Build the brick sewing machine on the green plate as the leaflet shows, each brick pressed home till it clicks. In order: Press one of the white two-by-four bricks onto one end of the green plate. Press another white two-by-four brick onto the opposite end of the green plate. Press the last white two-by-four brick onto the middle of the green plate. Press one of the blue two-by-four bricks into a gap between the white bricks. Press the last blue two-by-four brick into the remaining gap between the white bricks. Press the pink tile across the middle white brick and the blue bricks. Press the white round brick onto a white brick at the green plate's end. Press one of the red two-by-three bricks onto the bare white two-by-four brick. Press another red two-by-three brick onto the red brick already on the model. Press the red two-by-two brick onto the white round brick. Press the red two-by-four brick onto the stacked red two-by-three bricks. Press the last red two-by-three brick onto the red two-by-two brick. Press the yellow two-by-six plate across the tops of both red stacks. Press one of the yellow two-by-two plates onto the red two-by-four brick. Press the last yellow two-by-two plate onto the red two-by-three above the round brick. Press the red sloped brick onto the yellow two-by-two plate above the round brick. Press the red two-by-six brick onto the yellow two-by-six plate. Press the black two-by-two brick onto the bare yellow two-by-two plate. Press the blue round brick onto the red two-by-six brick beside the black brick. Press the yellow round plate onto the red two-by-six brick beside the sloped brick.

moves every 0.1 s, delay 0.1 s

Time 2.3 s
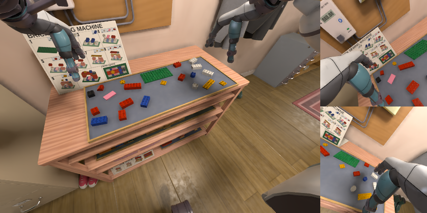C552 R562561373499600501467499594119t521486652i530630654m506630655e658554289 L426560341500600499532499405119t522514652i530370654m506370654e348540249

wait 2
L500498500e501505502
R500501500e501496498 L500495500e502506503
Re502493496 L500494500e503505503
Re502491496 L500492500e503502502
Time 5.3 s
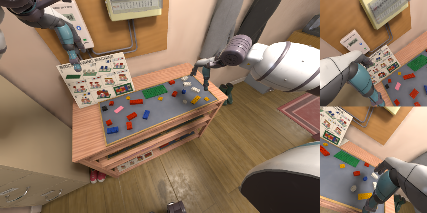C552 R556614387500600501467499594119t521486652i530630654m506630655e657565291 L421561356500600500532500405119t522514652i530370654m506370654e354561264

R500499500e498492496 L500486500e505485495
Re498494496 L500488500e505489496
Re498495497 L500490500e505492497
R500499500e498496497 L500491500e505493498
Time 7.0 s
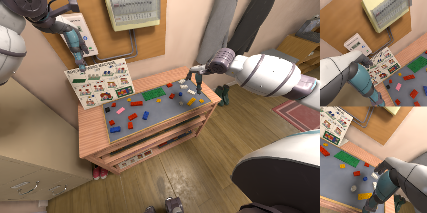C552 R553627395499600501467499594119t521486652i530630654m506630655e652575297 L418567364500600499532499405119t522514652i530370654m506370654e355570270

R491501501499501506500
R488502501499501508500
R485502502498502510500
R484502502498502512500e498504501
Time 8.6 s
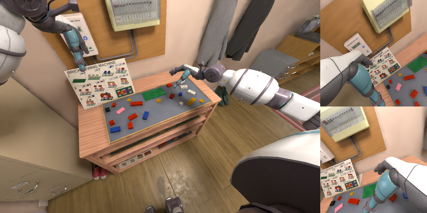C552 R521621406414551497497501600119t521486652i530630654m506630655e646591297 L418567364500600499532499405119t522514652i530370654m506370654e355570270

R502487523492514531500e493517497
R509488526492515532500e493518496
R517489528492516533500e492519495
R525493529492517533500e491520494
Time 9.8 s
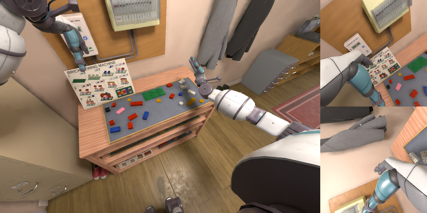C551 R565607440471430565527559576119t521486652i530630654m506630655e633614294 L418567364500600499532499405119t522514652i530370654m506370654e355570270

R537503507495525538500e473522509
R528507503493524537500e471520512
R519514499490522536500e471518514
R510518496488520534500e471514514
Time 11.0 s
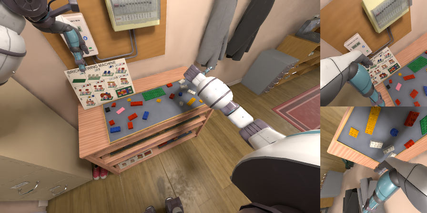C552 R584641436579518559456583534119t521486652i530630654m506630654e610625306 L418567364500600499532499405119t522514652i530370654m506370654e355570270

R500522499492510528500e502493505
R499519498492510527500e504494504
R497516497493510526500e505494504
R495512497493510525500e505494503
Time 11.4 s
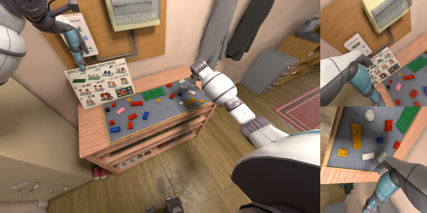C552 R583652434572554543431564534119t521486652i530630654m506630654e611623308 L418567364500600499532499405119t522514652i530370654m506370654e355570270

R494507498493510524500e504493503
R494504498494510523500e504494503
R493502497494510522500e505495502
R492499497494510521500e504495502
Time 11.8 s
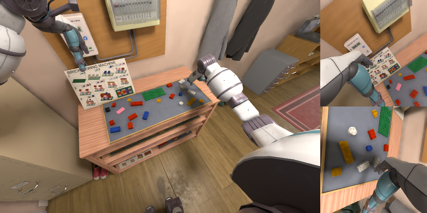C551 R579655432554579527419542541119t521486652i530630654m506630654e613620309 L418567364500600499532499405119t522514652i530370654m506370654e355570270

R491495498494509520500e504494502
R492494498494508519500e503495502
R492494498494507518500e503496502
R492493499495507516500e503497502
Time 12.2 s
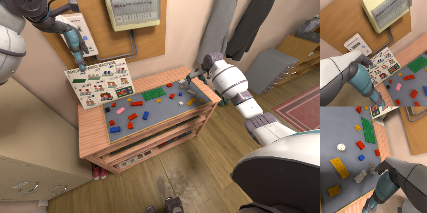C552 R574654431535592516415524548119t521486652i530630654m506630654e614618310 L418567364500600499532499405119t522514652i530370654m506370654e355570270

R494491500495507514500e503497502
R494491499495506513500e502497501
R495490500496505512500e502497501
R496491500496504511500e502497501
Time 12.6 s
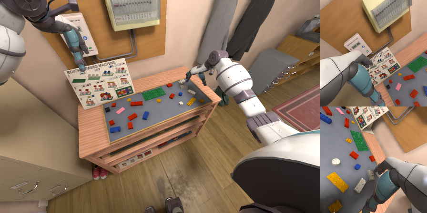C552 R570650430516598506417510554119t521486652i530630654m506630654e615617310 L418567364500600499532499405119t522514652i530370654m506370654e355570270

R496493499497504509500e502498501
R496493500497503507500e501498500
R497494500498502506500e500499500
R498496500498502505500
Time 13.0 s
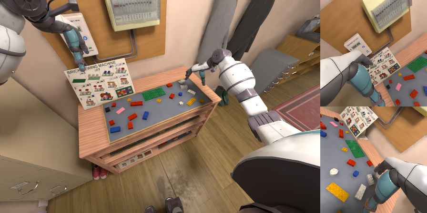C552 R568647430504600501419502558119t521486652i530630654m506630654e616616311 L418567364500600499532499405119t522514652i530370654m506370654e355570270

R499498500
R500498500500501501500
R500499500
hold
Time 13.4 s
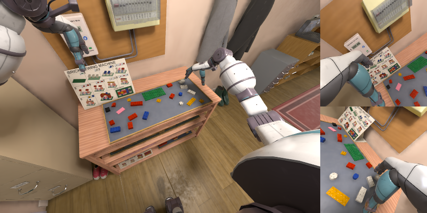C552 R568646430500600500420500560119t521486652i530630654m506630654e615616311 L418567364500600499532499405119t522514652i530370654m506370654e355570270

hold
hold
Ri501500500
Ri502500500m501500500
Ri503500500m503500500
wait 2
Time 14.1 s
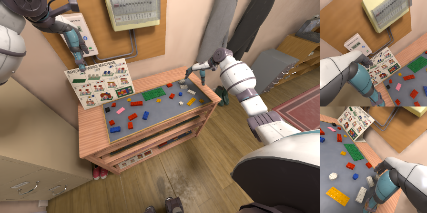C552 R568646430500600500420500560119t521486652i532629654m508630654e615616311 L418567364500600499532499405119t522514652i530370654m506370654e355570270

hold
Ri501500500
hold
R500499500t500503501i500494501m500497500
R500496501t500506501i500491501m500493500
R498494503t500509501i500489500m500490500
R496494507t500510501i500490500m500490500
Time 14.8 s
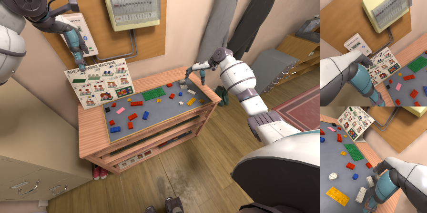C552 R567645430500600500420500560108t522493653i533620655m509624654e615616311 L418567364500600499532499405119t522514652i530370654m506370654e355570270

R494497511t500510500i500490500m500490500
R493500515500501500500t500511500i500490500m500489500
R492503517500502500500t500510500i500489500m500489500
R491505518500503500500t500510500i500489500m500489500
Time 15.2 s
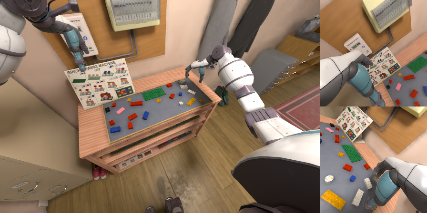C552 R565644435500600500421500561085t522504653i533608655m509612654e611614316 L418567364500600499532499405119t522514652i530370654m506370654e355570270

R491506518t500511500i500489500m500489500
R491507519500502500500t500510500i500489500m500489500
R491508518500502500500t500509500i500494500m501489500
R491508518501503500500t500509500i500495500m501494500
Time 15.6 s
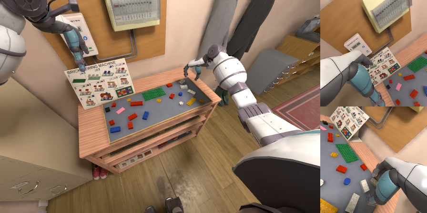C551 R561647443500600499423500563059t522517653i533594655m509598655e603613323 L418567364500600499532499405119t522514652i530370654m506370654e355570270

R492508518501503500500t500508500i500496500m500495500
R491509518t500501500i500497500m500498500
R492509518501502500500t501511498i500492499m499491498
R492510517501503499500t500501500i500499500m500498500
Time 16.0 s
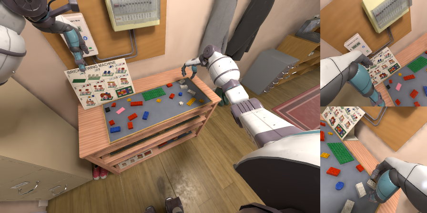C552 R557651451499600499425500566046t522524653i533590655m509591654e596611328 L418567364500600499532499405119t522514652i530370654m506370654e355570270

R492511516t500506499i500498500m500497500
R492511516500502500500t499497501i500503501m500503501
R492512516500502500500i500502500
R493513516501502500500
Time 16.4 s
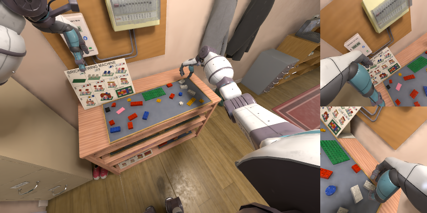C552 R554656459500600499427500569041t521527653i533588655m509589654e589609333 L418567364500600499532499405119t522514652i530370654m506370654e355570270

R493514515501503500500
R494516513
R495516511500502499500
R496516509500502499500
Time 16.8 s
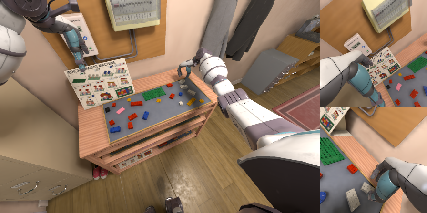C552 R551662464499600499429500570043t521526654i533589654m509590654e582606337 L418567364500600499532499405119t522514652i530370654m506370654e355570270

R497516507501502500500
R498514504
R499512501
R500508500
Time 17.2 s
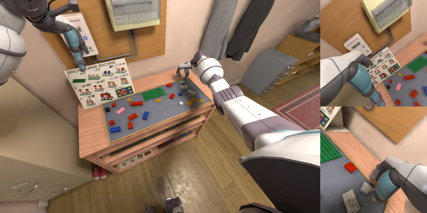C552 R550669466499600499431500572043t521526654i533589654m509590654e578605339 L418567364500600499532499405119t522514652i530370654m506370654e355570270

R501506500
hold
hold
hold
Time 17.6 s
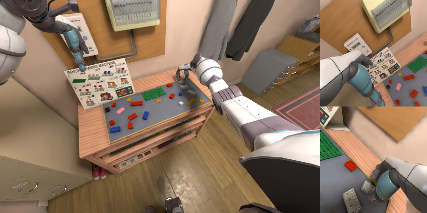C552 R550671466500600500431500572043t521526654i533589654m509590654e578605339 L418567364500600499532499405119t522514652i530370654m506370654e355570270

R500500500
R500502501
R501506502500501500500
R502510502
R501513501
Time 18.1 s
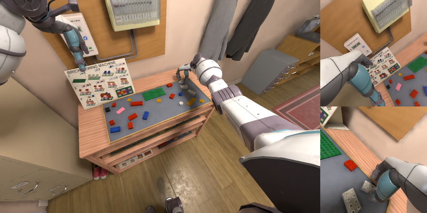C552 R551673467500600500431500573043t521526654i533589654m509590654e576604340 L418567364500600499532499405119t522514652i530370654m506370654e355570270

R500512501t500503500i500498500m500497500
R500510500t500507499m500498500
R500506500t500502500i500499500m500499500
Ri500499500m500499500
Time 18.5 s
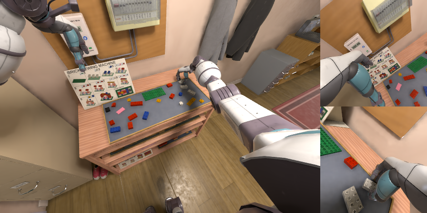C552 R551677467499600500431500573037t521530653i533587654m509588654e574604340 L418567364500600499532499405119t522514652i530370654m506370654e355570270

hold
Rt500501500
Rt500505500i500496500m500496500
Rt500506500i500496500m500495500
Rt500505500i500496500m500495500
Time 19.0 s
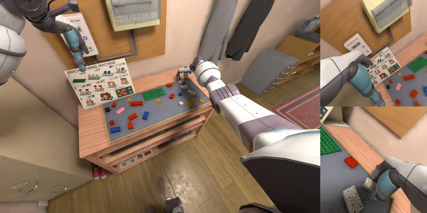C552 R551677467500600500431500573030t521533654i533584655m509584655e574604340 L418567364500600499532499405119t522514652i530370654m506370654e355570270

Rt500501500i500495500m500495500
Rt500505498i500498499m500498499
Rt502519495i499493498m500493497
Rt503533489i498488496m500487494
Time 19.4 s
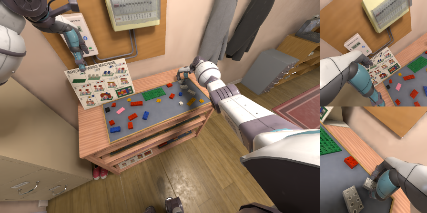C552 R551677467500600500431500573027t522535653i533582654m509582654e574604340 L418567364500600499532499405119t522514652i530370654m506370654e355570270

R499499500t504536487i498484495m499484493
R496489498500498500500i498483495m499483493
R491479495500496500500
R479477487500491500500
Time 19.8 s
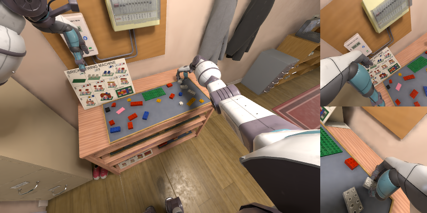C552 R548671465500600500428500570025t522536653i533582654m509582654e576605339 L418567364500600499532499405119t522514652i530370654m506370654e355570270

R465482479500485500500
R458489475499481500500
R456493475499480500500
R455497475499480500500
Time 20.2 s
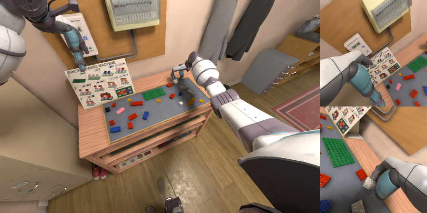C552 R530667455500600500412500548025t522536653i533582654m509582654e575610336 L418567364500600499532499405119t522514652i530370654m506370654e355570270

R455499474499480500500
R455498474499480501500
R455498474499480501500
R455499475499480501500
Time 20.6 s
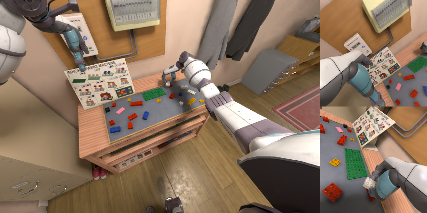C551 R511666444500600500402500520025t522536653i533582654m509582654e569613336 L418567364500600499532499405119t522514652i530370654m506370654e355570270

R454498475499480500500
R455498475499480500500
R455498474499481500500e479497504
R456499474499481500500
